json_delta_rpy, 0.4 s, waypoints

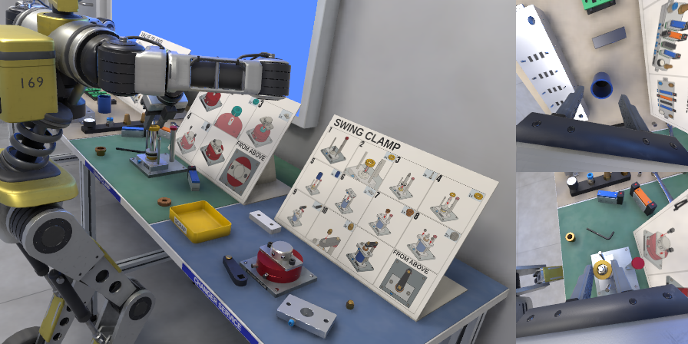R 304 31 135, 8 57 -82, 99 -15 0, 32. L 450 559 104, 0 0 -100, 78 -62 0, 64. Base. Camera -436 -1015 567, 70 60 -40, 69 -72 12

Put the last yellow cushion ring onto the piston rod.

{"right": {"position": {"x": 0.4, "y": 0.3, "z": -46.3}, "rotation": {"roll": 0.0, "pitch": 0.0, "yaw": -0.1}, "grip": 0.00}, "left": {"position": {"x": 0.1, "y": -0.2, "z": 0.3}}, "base": {"forward": -0.1, "left": 0.0, "turn_left": 0.0}}
